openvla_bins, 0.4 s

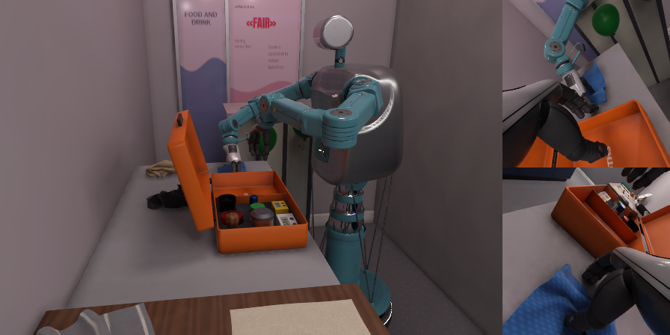R -65 43 1541, 0 95 32, 14 32 -94, 61, tips 15 9 124, 21 84 125, 4 84 125. L 33 -48 1345, 0 95 32, 47 28 -84, 55, tips 15 -12 125, 21 -82 126, 4 -82 126. Base. Camera 1340, 0 -95 -31

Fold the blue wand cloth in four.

128 119 125 128 128 128 159 128 128 128 128 128 128 128 128 128 128 128 128 128 128 128 145 128 128 128 128 128 128 128 128 128 128 128 128
